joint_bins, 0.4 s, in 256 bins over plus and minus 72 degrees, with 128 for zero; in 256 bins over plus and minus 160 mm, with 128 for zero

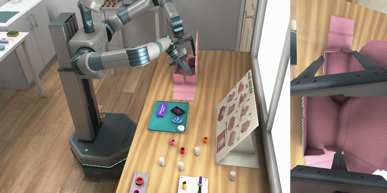R joints 112 23 -110 108 -111 69 1, 691 -56 87, 58 2 -82, 82 1 58, 0. L joints 117 29 -113 103 100 -76 -5, 631 144 88, 19 6 -98, 94 26 20, 128. Torso joints 546. Base. Camera 787 -1622 1104, -20 77 -60, 98 19 -8

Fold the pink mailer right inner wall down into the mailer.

130 128 129 126 131 128 125 1 126 129 125 131 124 132 131 255 128 128 128 128
